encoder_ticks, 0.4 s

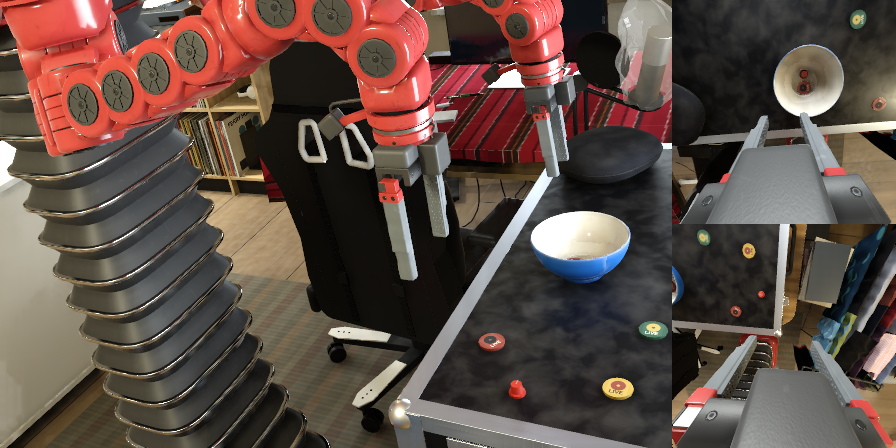R joints 52 36 -28 4 16 -38 8, 667 -254 497, 0 0 -100, 0 -100 0, 80. L joints 53 32 -34 2 3 -32 16, 687 186 390, 9 0 -100, 0 -100 0, 46. Torso joints 838. Camera 1027 -912 939, -52 72 -46, 85 48 -20
2640,2456,1734,2089,2228,1617,2142,80,2645,2408,1664,2071,2085,1689,2225,46,838

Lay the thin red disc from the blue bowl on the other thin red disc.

2642,2456,1733,2089,2227,1617,2143,80,2564,2401,1671,2033,2041,1756,2289,46,838
